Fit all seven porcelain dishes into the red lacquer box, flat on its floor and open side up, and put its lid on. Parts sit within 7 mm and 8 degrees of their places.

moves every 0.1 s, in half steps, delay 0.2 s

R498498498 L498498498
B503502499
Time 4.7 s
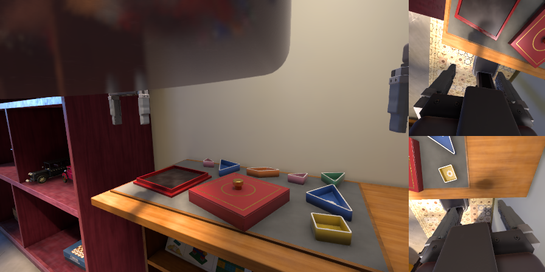C509 R589515320500600500592500462094e556397305 L446514395499600499593500462094e436394366

B510506496
B521511492
B531516489
B540521486
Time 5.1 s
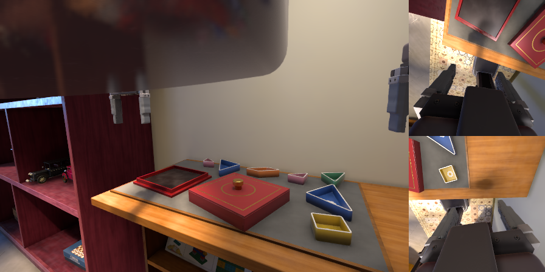C509 R589515321500600500592500461094e556398306 L446513397499600500592501462094e437394368

B548526483
B553528481
B556530479
B559531478
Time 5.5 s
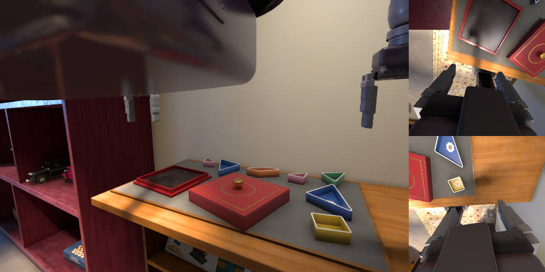C509 R588515336500600500590500457094e555397321 L449514419499600499591500458094e438394387

B559531479
L498500500 B556529480
B552527481
B546525483
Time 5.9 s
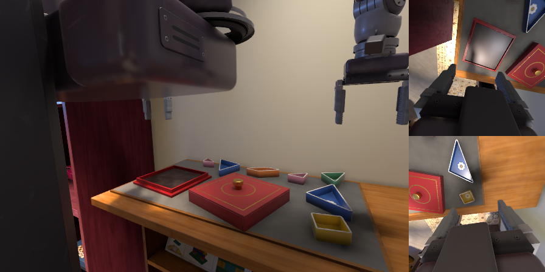C509 R589515356500600500587500451094e555398342 L456514448499600499588500452094e442394416

B538521486
B529516489
B519510493
B509505497
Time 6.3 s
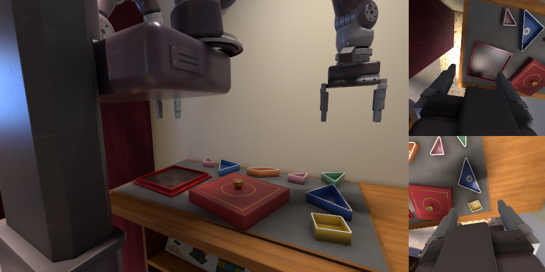C509 R590515372500600500585500447094e556397360 L461514469499600499585500448094e447394439

hold
hold
hold
hold
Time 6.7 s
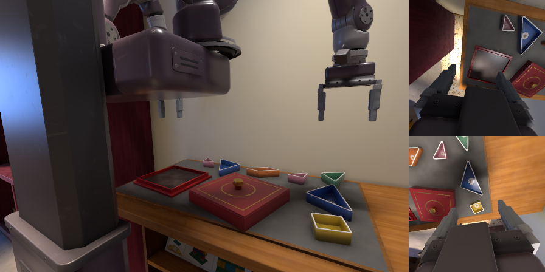C509 R590515374500600500584500446094e556397364 L462514473499600499585500447094e448394445

hold
hold
hold
hold
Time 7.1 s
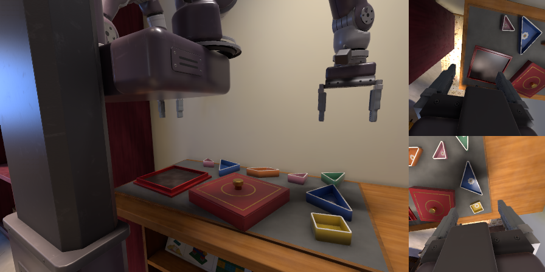C509 R590515374500600500584500446094e556398365 L463514473499600499585500447094e448394445

hold
R500504504500498500460 L496506500500502500460
R503512514500496500460 L492516506500504500460
R509528530500490500460 L484534511500508498460
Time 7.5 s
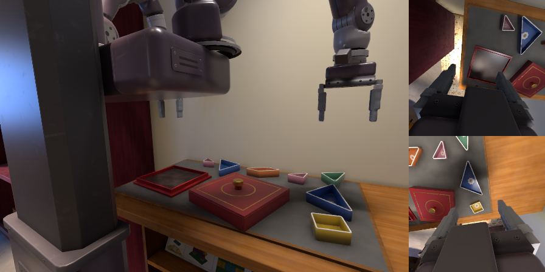C509 R590515374500600500584500446094e556397365 L463514473499600499585500447094e448394445

R514544545500486500460 L475554515500514498460
R520560559500482498466 L469572519500520500463
R521568567500478498500 L465582523500522500500
R523574571502476498500 L461588524502522500500
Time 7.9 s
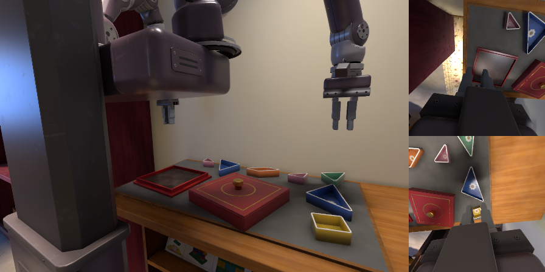C509 R593523381499600500588500453016e560403369 L459523475500600499580499440015e448399451

R525574571502476498500 L461586522502522500500
R525574571502476498500 L465578519502522500500
R525574573502476500500 L469566517502518500500
R525572573502476498500 L477546513502512500500
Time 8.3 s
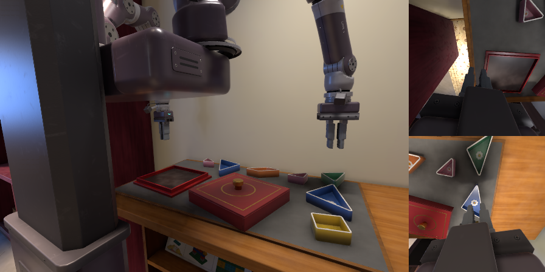C509 R599539396500600499595500469016e566419380 L452542480500600498569499428016e446415462

R525572571502476498500 L486528507502508500500
R523566565502478498500
R518556555502482498500 L498500500
R512538539502486498500
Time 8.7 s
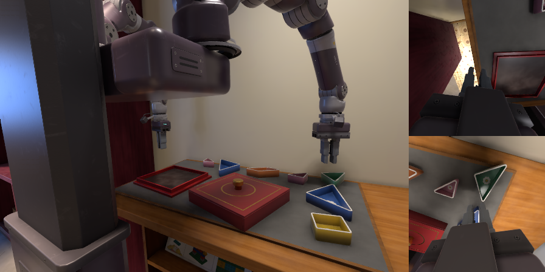C509 R605555412499600499599501486016e569439390 L448551483500600499563499422016e444425468

R507522522502492498500 L498500498
R504508510
hold
hold
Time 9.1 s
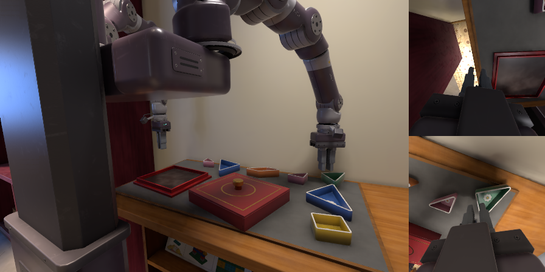C509 R608563419500600500600500495016e569453394 L448551483500600499563500422016e444425468

hold
R500500498
hold
hold
hold
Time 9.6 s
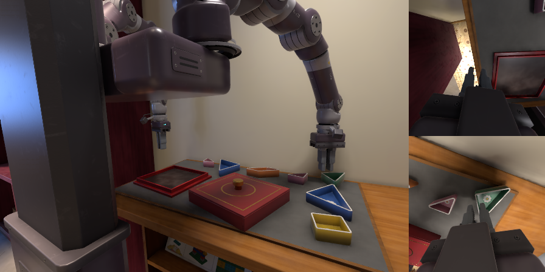C509 R608563419500600500600500495016e569453394 L448551483500600499563500422016e444425468

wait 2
R496496498 L496498498
hold
R496496498 L498498498
hold
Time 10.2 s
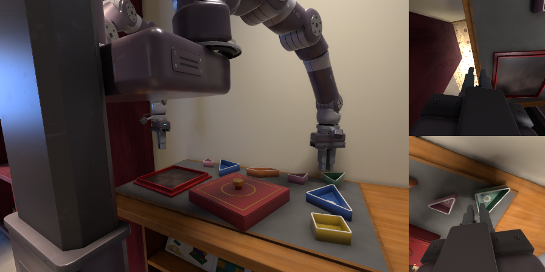C509 R608563419500600500600500495016e569453394 L448551483500600499563500422016e444425468

hold
R500506500502498500500
R502516502
R502524500
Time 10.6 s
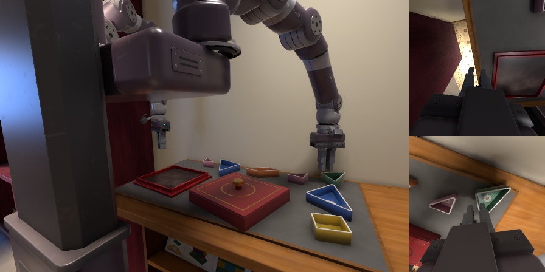C509 R607563419500600500600500495016e569453394 L448551483500600499563500422016e444425468

R500526498500500500500
R498524498
R498520498
R498512498
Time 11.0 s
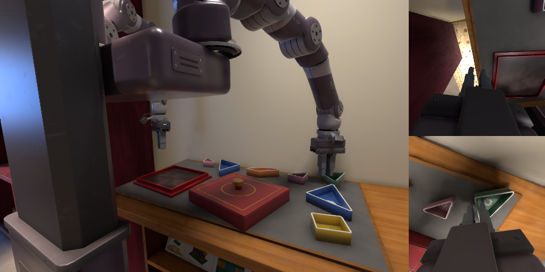C509 R608568419500600501600500496016e569458393 L448551483500600499563500422016e444425468

R498506498
hold
R498498500
R498496500500500500484
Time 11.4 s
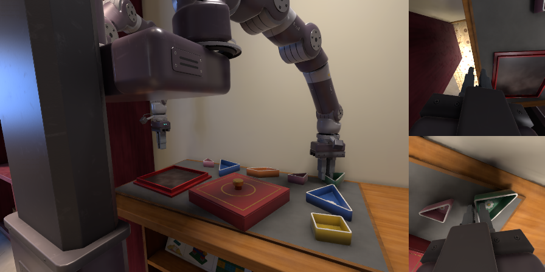C509 R608571419500600501600500496016e568462393 L448551483500600499563500422016e444425468

hold
hold
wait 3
R498484498
R498468500
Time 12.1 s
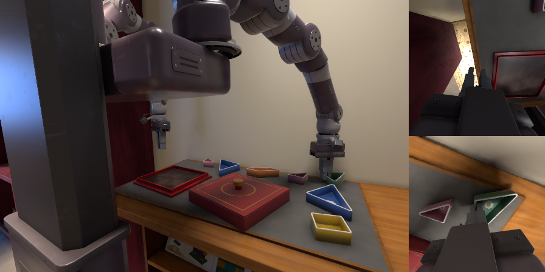C509 R608571420500600501600500495003e568462393 L448551483500600499563500422016e444425468

R490450502500504500500
R478438503500512500500
R452438510500526500500
R423448517500540500500
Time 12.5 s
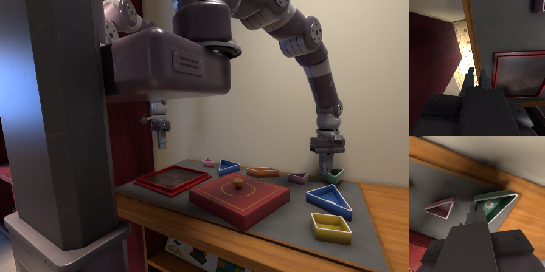C509 R607566420500600501600500494003e569456394 L448551483500600499563500422016e444425468

R399464522498554500500
R385478525498562502500
R377488527500566502500
R377494527500568500500
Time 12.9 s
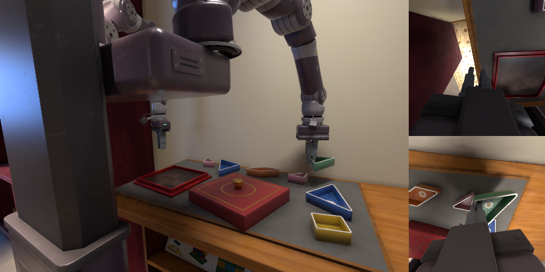C509 R593555423501600501594499467003e562440399 L448551483500600499563500422016e444425468

R377498527500566500500
R375498527502566502500
R377498527502568502500
R379498525502568502500
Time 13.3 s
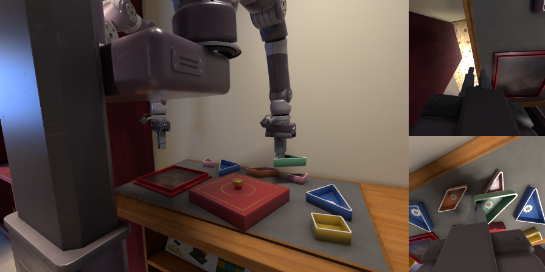C509 R568554430501600500568499427003e549433408 L448551483500600499563500422016e444425468

R377500525500566502500
R377498525500568502500
R377498527500568502500
R377498527502566502500
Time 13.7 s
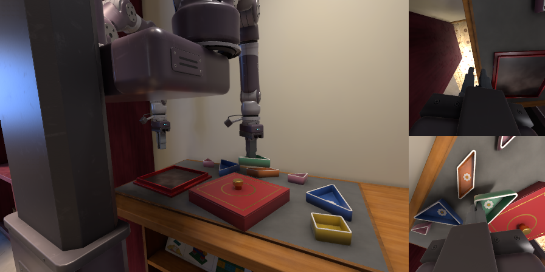C509 R542554436501600500525500403003e532430415 L448551483500600499563500422016e444425468

R377502525500566502500
R379506525500566502500
R389516523500560502500
R407528518500552502500
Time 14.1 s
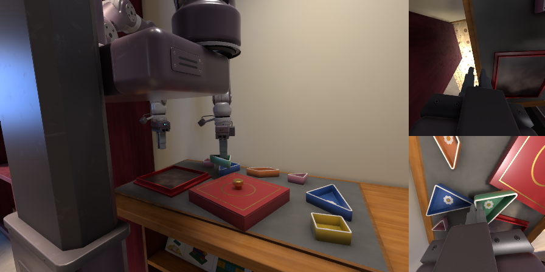C509 R516554442500600500476500403003e513430421 L448551483500600499563500422016e444425468

R433532511500538500500
R460530506502522500500
R482520503502510502500
R494510500500504502500
